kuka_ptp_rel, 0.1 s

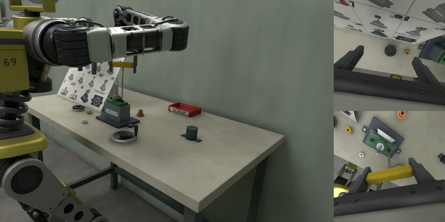R joints 97 20 -78 106 -79 102 -138, 362 -25 230, 0 0 -100, 72 -69 0, 83. L joints 107 65 -98 119 100 -92 54, 374 260 185, 0 0 -100, 0 -100 0, 110. Torso joints 364. Base. Camera -297 -838 388, 72 62 -30, 66 -74 6

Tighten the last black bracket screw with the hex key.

R: PTP_REL {A1 -0.04, A2 0.20, A3 0.04, A4 0.18, A5 -0.05, A6 -0.11, A7 -0.07}
R: GRIP(73.5)
L: PTP_REL {A1 0.02, A2 -0.02, A3 0.01, A4 0.03, A5 0.01, A6 -0.02, A7 0.05}
L: GRIP(110.0)
